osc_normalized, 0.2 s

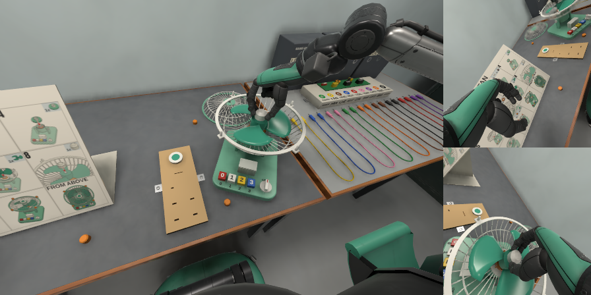R 434 -238 189, 0 0 -100, 85 53 0, 23, tips 14 29 124, 24 66 126, 7 68 125, -10 41 57, -22 41 52. L 302 390 245, 0 0 -100, -83 55 0, 39, tips 15 -20 124, 24 -74 125, 6 -74 125, -10 -40 66, -21 -39 59. Base. Camera 153 -26 446, 59 -23 -77, -30 -95 5

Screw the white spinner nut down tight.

[0.004, 0.003, -0.003, 0.004, 0.001, -0.625, 0.84, 0.000, 0.000, 0.000, 0.000, 0.000, 0.000, 0.000, 0.000, 0.000, -0.006, 0.004, -0.005, -0.002, 0.006, -0.005, 0.000, 0.000, 0.000, 0.000, 0.000, 0.000, 0.19, 0.000, 0.000, 0.000, 0.000, 0.000, 0.000, 0.000, 0.000, 0.000, 0.000, 0.000, 0.000, 0.000, 0.000, 0.000, 0.000, 0.000, 0.000]
